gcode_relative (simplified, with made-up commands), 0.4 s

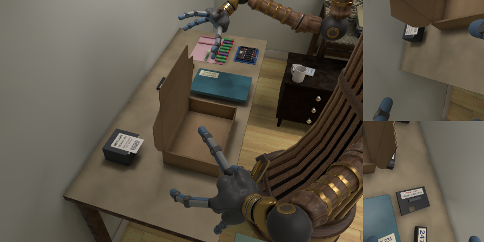R 625 -277 1090, 72 39 -57, 41 -91 -11, 195, tips 0 -137 159, 138 0 162, 0 138 162, -138 0 162. L 628 479 1097, 47 -71 -53, -87 -47 -14, 176, tips 0 98 179, 146 0 157, 0 -98 179, -146 0 158. Base. Camera 692 925 1776, 0 -71 -71, -100 1 -1

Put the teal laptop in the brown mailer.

T1 G91 G1 X-31.4 Y0.7 Z-45.0 A-2.9 B12.6 C-8.8 S195.4
T2 G91 G1 X0.0 Y0.0 Z0.0 A0.0 B0.0 C0.0 S151.4
T2 M100 (thumb) 0.0 -7.7 0.2
T2 M100 (middle) 0.0 14.4 0.0
